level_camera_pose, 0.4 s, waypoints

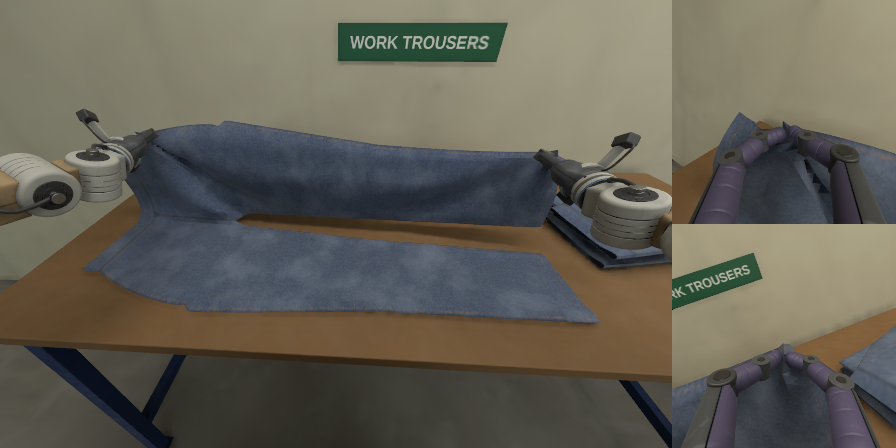R 442 216 528, 23 5 97, 91 35 -23, 0, tips 0 -9 143, 0 7 143. L -455 206 626, -29 5 96, 89 -35 29, 0, tips 0 11 145, 0 -5 144. Base. Head 3 35. Camera 1238, 0 58 81, 100 0 0
R611554382523505597591535477000t500500500i500500500 L386551406471505596589465529000t500500500i500500500 B500500500 E500500

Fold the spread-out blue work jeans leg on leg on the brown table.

R611561376524504597590537476000t500526484i500463473 L386554403470504595589464529000t500468479i500538470
